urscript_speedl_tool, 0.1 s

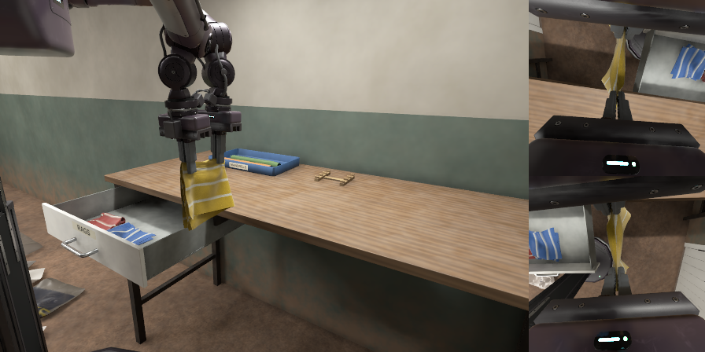R -171 183 685, 3 100 5, 86 0 -50, 4. L -118 182 775, -3 100 -4, -87 0 50, 3. Base. Camera 1202, 0 28 96, 100 0 0

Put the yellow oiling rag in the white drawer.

speedl(in_tool([0.003, -0.003, 0.000, 0.00, 0.00, 0.00]), a=5) # right
rq_move(240) # right
speedl(in_tool([-0.003, 0.003, 0.000, 0.00, 0.00, 0.00]), a=5) # left
rq_move(255) # left
set_base([-0.103, 0.146, -0.09])
